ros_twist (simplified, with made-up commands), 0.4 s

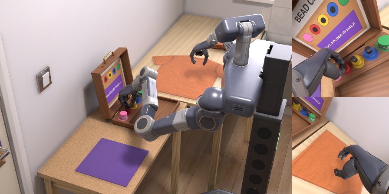R 337 -487 913, 0 0 -100, 100 0 0, 40, tips 15 19 124, 24 74 125, 6 75 125, -10 40 66, -22 39 60. L 574 -49 836, 1 3 -100, -100 0 -1, 14, tips 14 -31 124, 24 -58 125, 7 -62 126, -10 -43 56, -22 -42 51. Base. Camera -210 1527 2030, 33 -77 -55, -92 -40 0

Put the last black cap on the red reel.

right_twist: {linear: {x: 0.000, y: 0.000, z: 0.000}, angular: {x: 0.00, y: 0.00, z: 0.00}}
right_gripper: {position: 0.040}
right_thumb: {thumb_x: 0.000, thumb_y: 0.000, thumb_z: 0.000}
right_index: {index_x: 0.000, index_y: 0.000, index_z: 0.000}
right_middle: {middle_x: 0.000, middle_y: 0.000, middle_z: 0.000}
right_ring: {ring_x: 0.000, ring_y: 0.000, ring_z: 0.000}
right_little: {little_x: 0.000, little_y: 0.000, little_z: 0.000}
left_twist: {linear: {x: 0.002, y: 0.000, z: 0.028}, angular: {x: 0.00, y: 0.00, z: 0.00}}
left_gripper: {position: 0.027}
left_thumb: {thumb_x: 0.000, thumb_y: 0.015, thumb_z: 0.001}
left_index: {index_x: 0.000, index_y: -0.017, index_z: 0.003}
left_middle: {middle_x: 0.000, middle_y: -0.015, middle_z: 0.000}
left_ring: {ring_x: 0.003, ring_y: 0.008, ring_z: 0.008}
left_little: {little_x: 0.001, little_y: 0.007, little_z: 0.008}
cmd_vel: {linear: {x: 0.000, y: 0.000}, angular: {z: 0.000}}
